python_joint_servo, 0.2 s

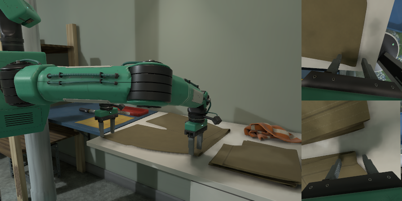R joints 95 54 -108 85 94 -76 101, 645 -406 27, 0 -1 -100, -95 -31 1, 60. L joints 88 14 -100 116 84 -81 33, 405 -35 31, -1 0 -100, -94 -35 1, 57. Torso joints 534. Base. Camera 72 -962 383, 53 83 -19, 84 -54 0
right.servo_j([1.653, 0.945, -1.893, 1.478, 1.636, -1.325, 1.769])
right.gripper.move(0.060)
left.servo_j([1.534, 0.248, -1.742, 2.025, 1.464, -1.419, 0.570])
left.gripper.move(0.057)
torso.move(0.534)
base.move(0.000, 0.000, 0.000)

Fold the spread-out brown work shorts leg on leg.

right.servo_j([1.644, 0.943, -1.894, 1.476, 1.632, -1.315, 1.770])
left.servo_j([1.528, 0.247, -1.746, 2.022, 1.456, -1.415, 0.569])
